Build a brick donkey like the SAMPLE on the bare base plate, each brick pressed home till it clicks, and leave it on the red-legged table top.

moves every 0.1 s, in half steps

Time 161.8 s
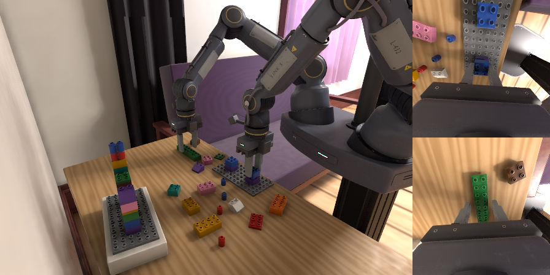C525 R479608458500600500580500560049e522496497 L533603408500600500579500562031e565482372

R503520499499500502460 L503510499
R503510499499500502460 L503514499
R502504501502500501460 L503520499
R500500500502500501460 L503518499
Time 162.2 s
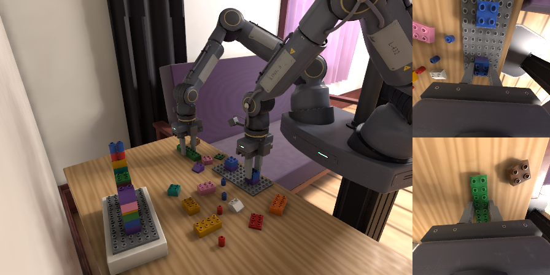C525 R480611458500600500580500560031e521498496 L533605408500600500579500562031e564483373

R501498498500500500490 L503518499
R501500498500500500490
R500498500500500500490
R500498500
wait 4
L503510499500500500510
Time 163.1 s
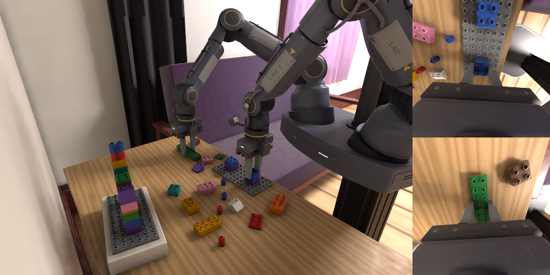C525 R479611458500600500580500560030e521498496 L533605408500600500579500562031e564483373

L503502499
L503500499
hold
hold
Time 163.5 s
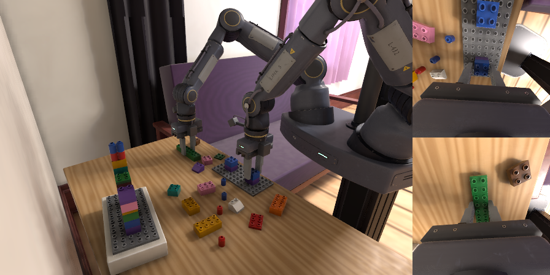C525 R479611458500600500580500560030e521498496 L533605408500600500579500562041e564483373

hold
hold
R503496499 L503496499
R503484499 L503484499
R504468498 L503470499500502500500
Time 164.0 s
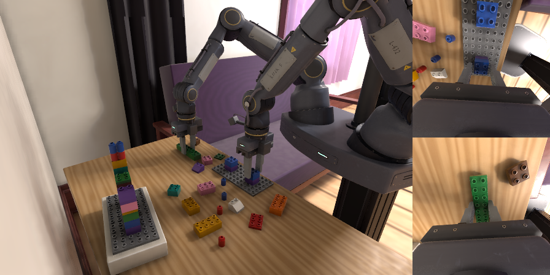C525 R479609458500600500580500560030e521497496 L533603408500600500579500562041e564482372

R507442495 L505460491500510500500
R514422487 L510456483500520500500
R529414473 L517466466500536500500
R547422458 L524480454500550500500
